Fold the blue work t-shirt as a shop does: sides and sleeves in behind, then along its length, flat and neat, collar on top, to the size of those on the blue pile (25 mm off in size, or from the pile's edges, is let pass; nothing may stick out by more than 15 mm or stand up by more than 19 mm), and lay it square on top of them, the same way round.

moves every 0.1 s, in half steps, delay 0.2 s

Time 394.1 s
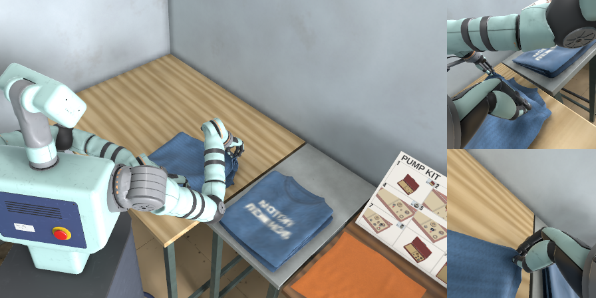C544 R522777526500600499588500547001t513535603i516547605m504548605e500755443 L476778473523595479417508445000t509460602i519463604m503452605e376728492

R499496520 L500496518501498498500 B491501497
R498496517503498499500 L500498513 B493501498
R497496510 L500498509 B495501499
R497496505 L497496505
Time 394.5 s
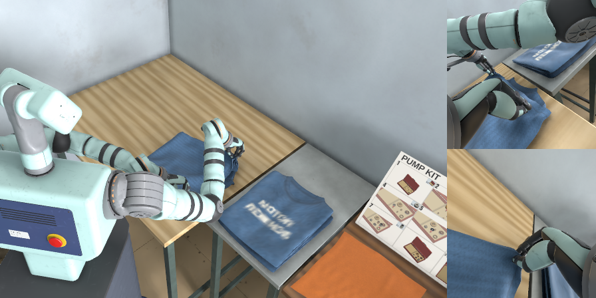C544 R522777526500600500588500548001t513535603i516547605m504548605e499753443 L477778473523595480417508445000t509460602i519462604m503452605e375728489

R495496506 L496496505 B500500498
R491496509500498500500 L495498506500498500500e500492504 B500500496
R488496512 L494498508500496500500i501498501 B499500494
R484496514500496500500 L491496509502496501500 B499500492
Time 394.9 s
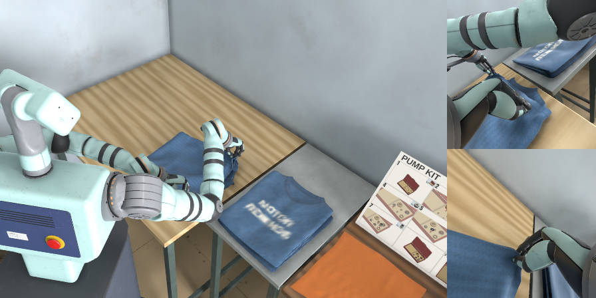C544 R522777527500600500588500548001t513535603i516547605m504548605e498752443 L476778473523595479417508445000t509460602i519462604m503452605e375727489

R480494517500494500500 L488496512502496501500 B499500489
R477496524500494500500 L486496515500494500500 B498501487
R474496530500494500500e495488524 L486496520500494500500 B498501485
R469494532501494498500e494486526 L482496522500494500500 B498501483
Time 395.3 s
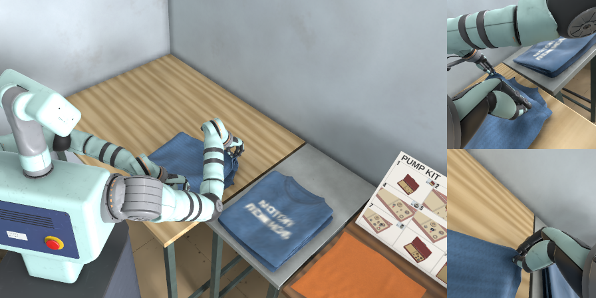C544 R522777527500600500588500548001t513535603i516547605m504548605e498751443 L476778473523595480417508444000t510460602i520461605m503452605e376727490

R470496534500494500500 L481498524500492500500t501500500 B497501481
R468496538502492501500 L481498524500492500500 B497501480
R463494540502490501500 L481496524500492500500 B497501479
R462496541500490500500 L480496528500492500500 B497501478
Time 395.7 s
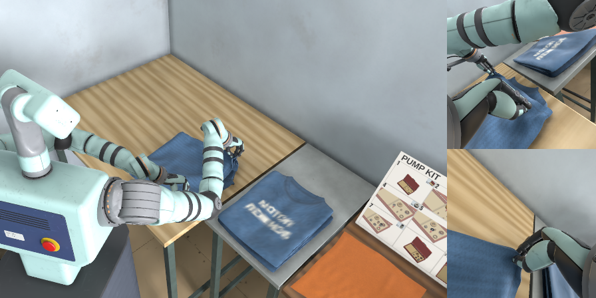C544 R522777527500600499588500548001t513535603i516547605m504548605e497749442 L476778474523595480417508444000t510459602i520461605m503452605e376727492

R464496542500492500500 L478498531500490500500i499500500 B497501477
R463496544503492499500 L479498530500490500500t502500500 B497501477
R462494541503490499500 L480496528500492500500 B497501478
R462494541500490500500 L480496528500492500500 B497501478
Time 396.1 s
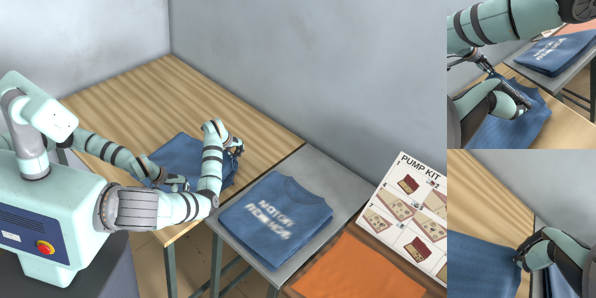C544 R522777527500600500588500548001t513535603i516547605m504548605e495745441 L476778473523595480417508444000t510460602i519461605m503452605e377728495

R464496540500492500500 L480496528500492500500 B497501478
R465496539500492500500 L480498528500492500500 B497501479
R466496537502492501500 L481498524500492500500t501500500 B497501481
R467494535502492501500 L482496522500492500500 B498501482
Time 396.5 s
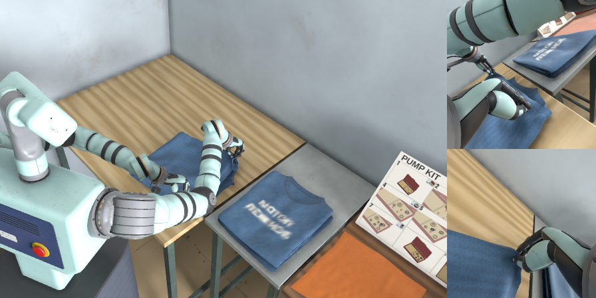C544 R522777526500600500588500548001t513535603i516547605m504548605e493742441 L477778473523595479417508445000t510460602i519461605m503452605e378728497

R472494531501494498500 L483496521500494500500e486494511 B498501483
R475496528501494498500 L486498520500494500500i501500500e488494510 B498500485
R478496523500494500500 L488498516501494498500 B498500487
R482496518500496500500 L490498511 B499501489
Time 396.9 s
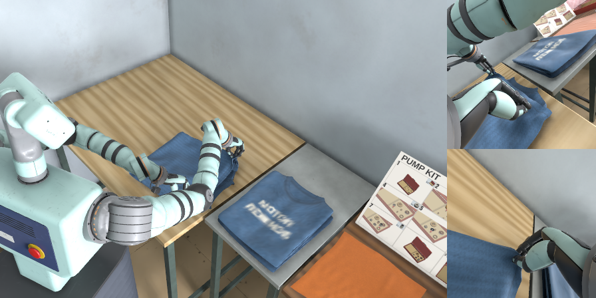C544 R522777526500600500588500548001t513535603i516547605m504548605e490738441 L477778473523595479417508445000t510460602i519461605m503452605e379728499

R485496513 L491496509502498501500 B499501492
R488494510502498501500 L492496507i500499500 B499500494
R494494504 L496496505500498500500
R498496499 L498498499
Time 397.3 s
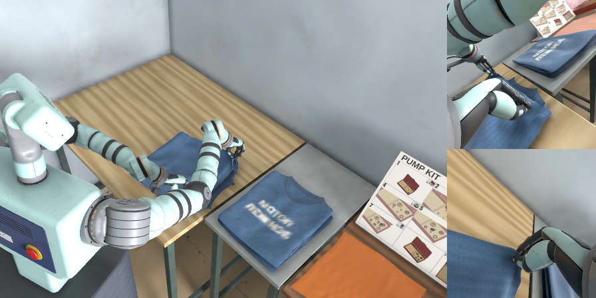C544 R522777526500600500588500547001t513535603i516547605m504548605e489736441 L477778473523595480417508445000t510460602i520461604m503452605e380728500

hold
hold
hold
hold
L498496499500504500500t501505501i501494502m500497500
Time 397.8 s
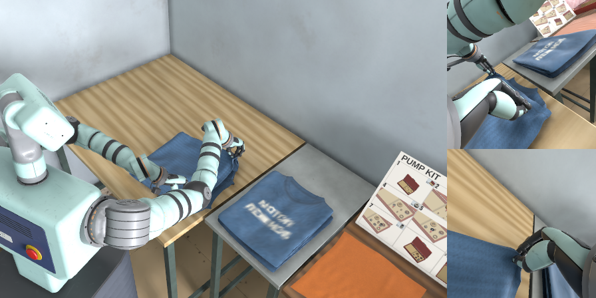C544 R522777526500600500588500547001t513535603i516547605m504548605e489736441 L477778473523595480417508445000t510460602i519462604m503452605e380728500

L498496499502506501500t501519503i502482504m500487501
L499498497503508499500t501526502i501470503m501483500
L499498497503512499500t502528501i502473501m501481500
L499498497503514499500i500480498
